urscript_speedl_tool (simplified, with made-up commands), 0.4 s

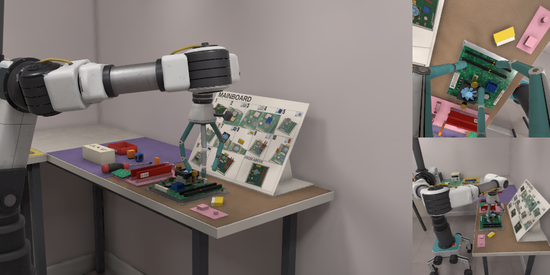R -11 434 1555, 0 100 1, -82 0 -57, 71, tips 0 -42 199, 36 21 199, -36 21 199. Base. Camera 510, 0 21 98, 100 0 0

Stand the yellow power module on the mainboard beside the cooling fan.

speedl(in_tool([0.089, 0.005, 0.023, -0.01, 0.00, -1.12]), a=5)
rq_move(151)
set_thumb([0.000, 0.000, 0.000])
set_index([0.000, 0.000, 0.000])
set_middle([0.000, 0.000, 0.000])
set_base([0.000, 0.000, 0.000])
